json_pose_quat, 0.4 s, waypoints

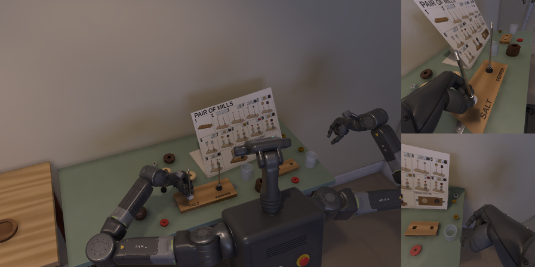R 371 -471 175, 12 37 -92, 95 -30 0, 16, tips 15 25 124, 15 69 125, 6 44 74, -10 40 66, -21 39 59. L 421 162 52, -26 -33 -91, -78 62 0, 1, tips 15 -36 125, 25 -58 126, 6 -46 124, -10 -41 60, -22 -41 54. Base. Camera -531 452 1164, 73 -27 -63, -36 -93 -2
{"right": {"position": [0.371, -0.471, 0.175], "rotation": [0.118, -0.790, -0.580, -0.161], "gripper": 0.016, "thumb": [0.015, 0.025, 0.124], "index": [0.015, 0.069, 0.125], "middle": [0.006, 0.044, 0.074], "ring": [-0.010, 0.040, 0.066], "little": [-0.021, 0.039, 0.059]}, "left": {"position": [0.421, 0.162, 0.052], "rotation": [0.195, 0.423, -0.880, 0.094], "gripper": 0.001, "thumb": [0.015, -0.036, 0.125], "index": [0.025, -0.058, 0.126], "middle": [0.006, -0.046, 0.124], "ring": [-0.010, -0.041, 0.060], "little": [-0.022, -0.041, 0.054]}, "base": [0.000, 0.000, 0.000]}

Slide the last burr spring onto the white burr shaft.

{"right": {"rotation": [0.119, -0.789, -0.581, -0.161], "index": [0.015, 0.068, 0.125], "middle": [0.006, 0.044, 0.075]}, "left": {"position": [0.427, 0.168, 0.071], "rotation": [0.195, 0.423, -0.880, 0.095], "gripper": 0.012, "thumb": [0.015, -0.029, 0.125], "index": [0.024, -0.066, 0.126], "middle": [0.006, -0.055, 0.125], "ring": [-0.010, -0.041, 0.061], "little": [-0.022, -0.041, 0.055]}, "base": [-0.001, 0.000, 0.000]}
